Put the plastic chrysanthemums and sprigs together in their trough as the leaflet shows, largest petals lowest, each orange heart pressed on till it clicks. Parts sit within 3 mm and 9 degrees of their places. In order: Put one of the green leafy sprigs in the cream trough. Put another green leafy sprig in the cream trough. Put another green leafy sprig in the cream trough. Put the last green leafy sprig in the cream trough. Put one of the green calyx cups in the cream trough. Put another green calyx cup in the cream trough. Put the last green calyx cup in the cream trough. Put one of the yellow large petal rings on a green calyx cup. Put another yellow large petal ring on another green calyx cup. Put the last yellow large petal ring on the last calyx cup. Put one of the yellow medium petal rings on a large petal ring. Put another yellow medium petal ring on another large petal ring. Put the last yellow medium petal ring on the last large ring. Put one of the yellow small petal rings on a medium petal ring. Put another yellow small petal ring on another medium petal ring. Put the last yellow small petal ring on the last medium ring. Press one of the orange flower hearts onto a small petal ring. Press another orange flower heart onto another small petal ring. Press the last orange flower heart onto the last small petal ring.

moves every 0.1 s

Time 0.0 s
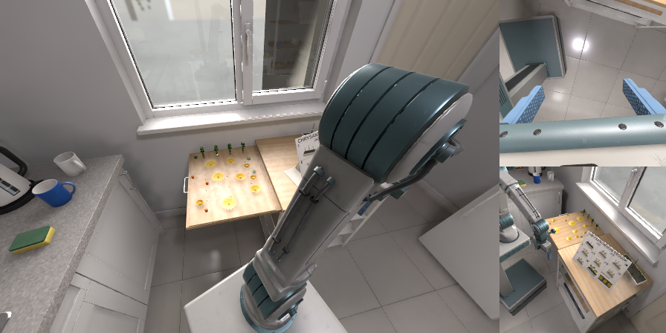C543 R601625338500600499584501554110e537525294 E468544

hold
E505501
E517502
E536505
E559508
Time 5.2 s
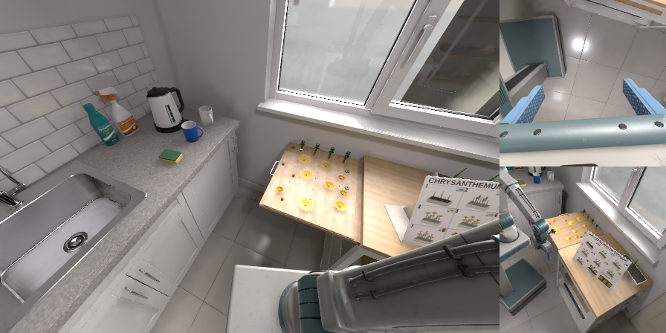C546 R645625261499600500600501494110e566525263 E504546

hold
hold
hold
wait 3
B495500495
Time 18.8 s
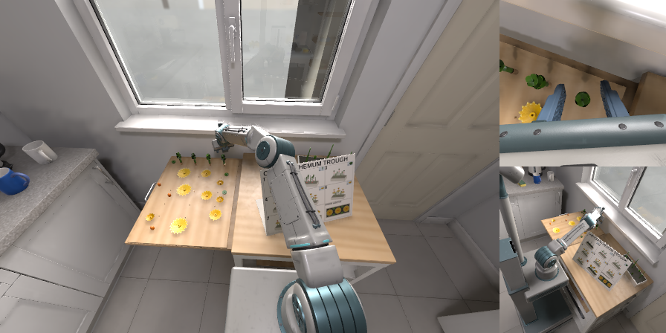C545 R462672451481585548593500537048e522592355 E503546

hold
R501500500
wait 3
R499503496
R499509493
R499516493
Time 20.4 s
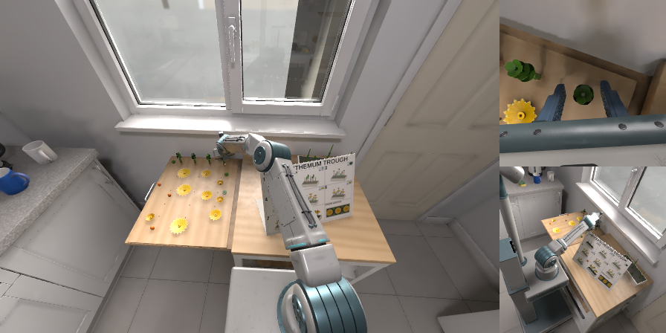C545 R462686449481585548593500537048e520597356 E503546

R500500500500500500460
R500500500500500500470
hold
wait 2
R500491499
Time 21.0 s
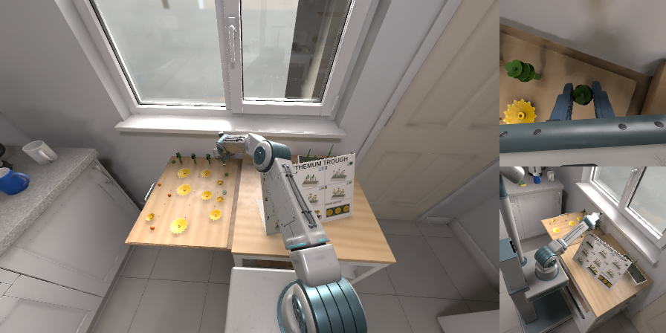C545 R462686449481585548593500537025e520597356 E503546

R501480499e506488499
R507467500e514480497
R515460500
R529456501
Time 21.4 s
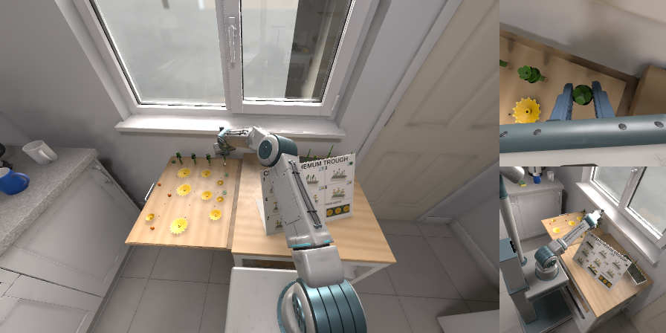C545 R465674449481585549593500537025e525589355 E503546

R542456501
R553460502
R556465502500501500500
R557468501
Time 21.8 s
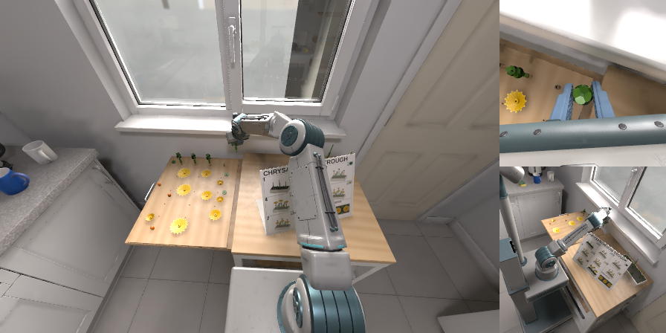C545 R484657450481585549593500537025e540575351 E503546

R557468501e544481488
R559469500500500500500
R560472500
R559473499
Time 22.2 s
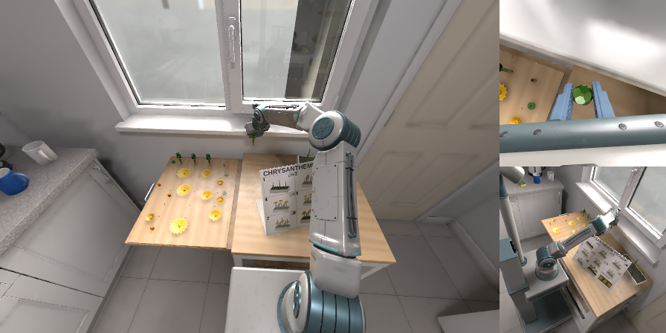C545 R509644450481585550593500537025e558568345 E503546

R560474499
R561476498
R562478496
R562479494e537498482
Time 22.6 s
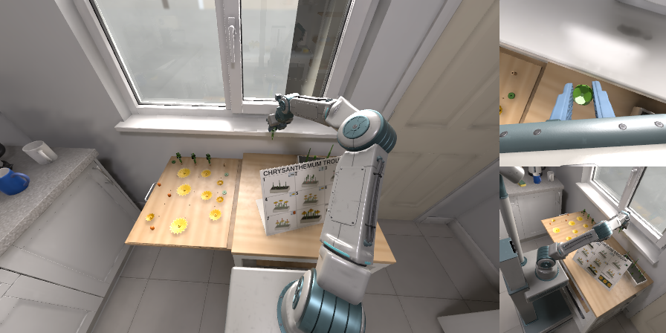C545 R535634450481585549593500537025e573564338 E503546

R562480494
R563484493
R563486491
R563488489
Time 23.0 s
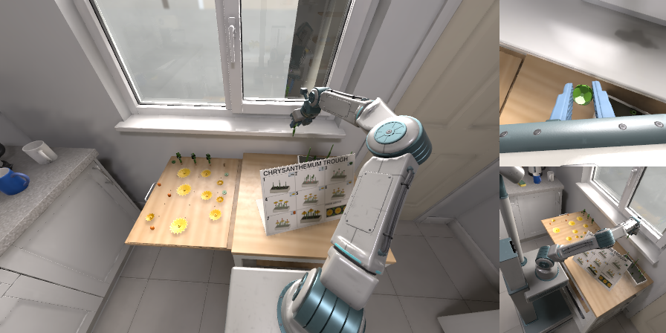C545 R561626447481585550593500537025e587564331 E503546

R564489488
R564492486e530509483
R563494485
R564496483
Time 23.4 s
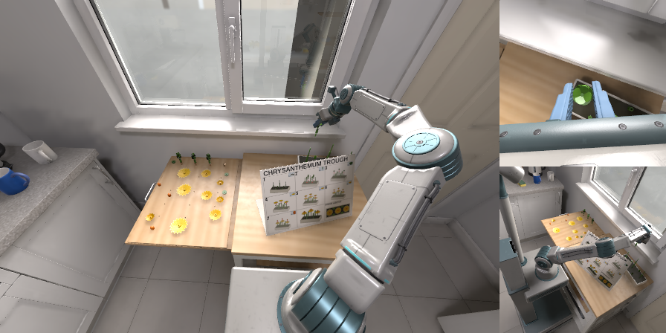C545 R588622441481585550593500536025e599567323 E503546

R563497482499499500500
R561499482
R559500482
R552501483
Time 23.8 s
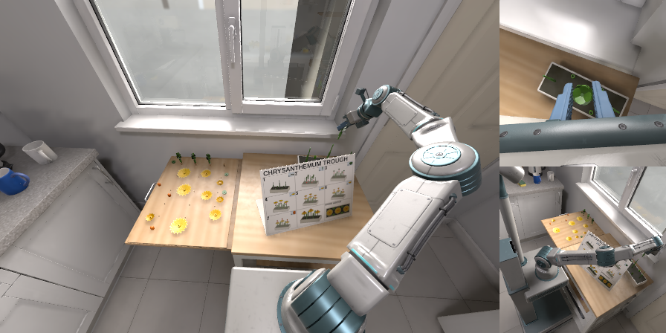C545 R614622433480585549593500537025e607572318 E503546

R543501486
R531501490
R521501493e507508499
R511500496e504506500
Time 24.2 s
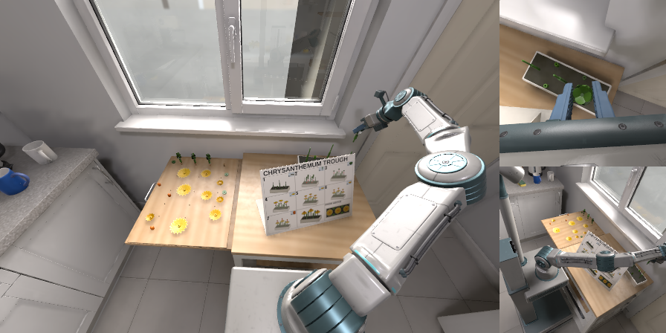C545 R628622429480585549593501537025e611576316 E503546

R504500499500500499500e502503501
hold
hold
R500500500
hold
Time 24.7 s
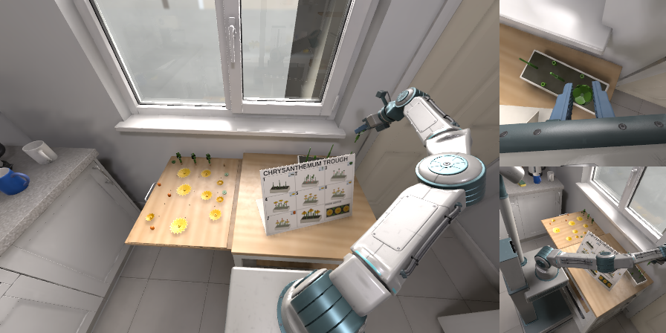C545 R629622429481585549593500537025e612576316 E503546

R498504502
R497511506500499500500
R494522511500497500500
R491532517500497500500
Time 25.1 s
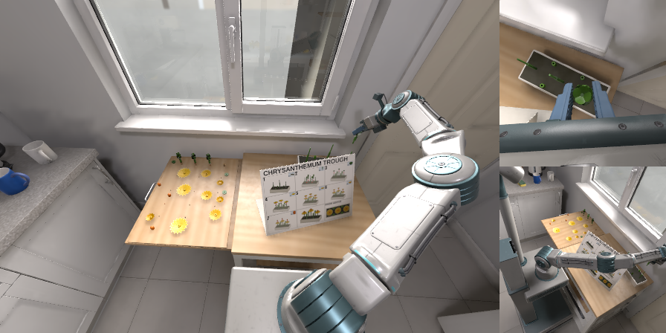C545 R628627431480585548592500539025e612579319 E503546

R488541521500496500500
R487548523500496500500
R489550521500496500500
R492544516
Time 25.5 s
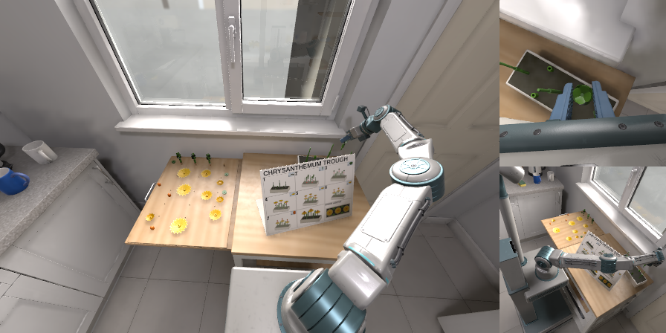C545 R623646439477585547590500544025e609591328 E503546

R496535509
R498525503
R500515500
R500506499500499500500
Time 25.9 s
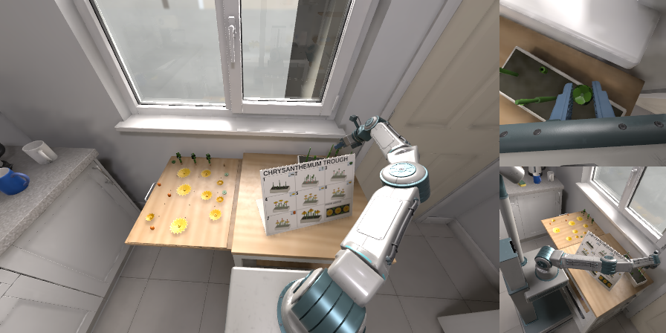C545 R622657442477585547589500545025e609597331 E503546

hold
hold
hold
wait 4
R500501500
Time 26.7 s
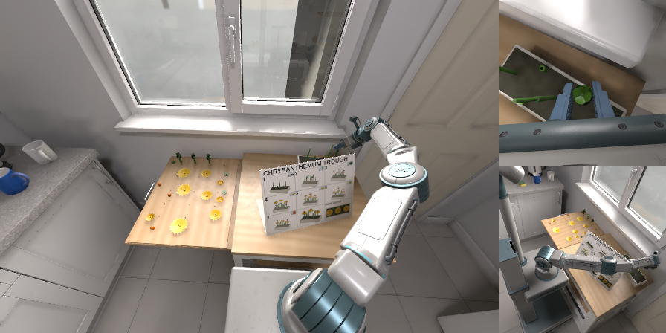C545 R622658442476585546589500546025e609598331 E503546

R500503499
R500505499
R500506499
R499506501
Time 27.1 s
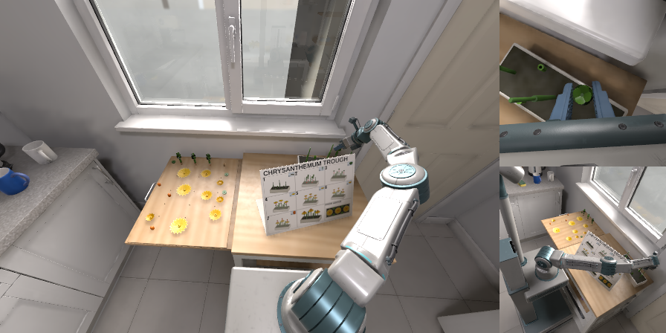C545 R622660442476585546589500546025e609598331 E503546

R499505502
R499503503
R499502502
R499502501
R499503500
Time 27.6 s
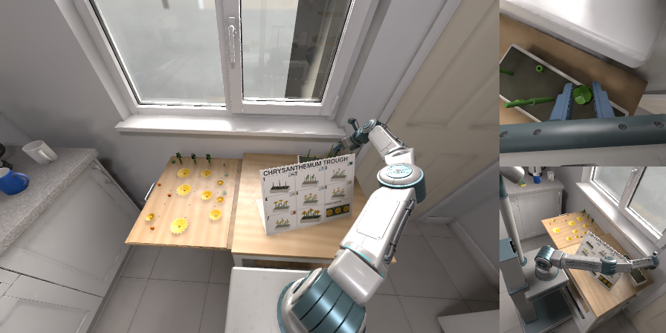C545 R622661442476585546589500546025e609600332 E503546

R500505500
R500507500
R500500500
hold
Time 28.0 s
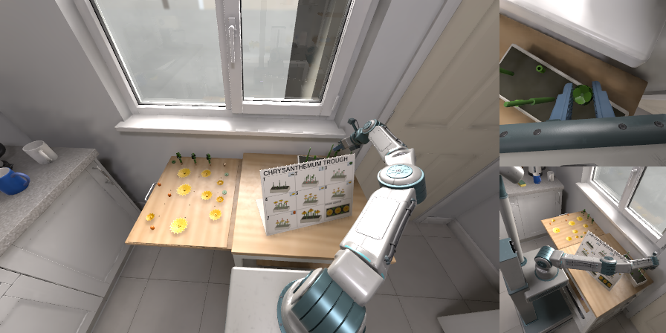C545 R622661442476585547589500546025e609600332 E503546

hold
hold
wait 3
R500499500
R500498500
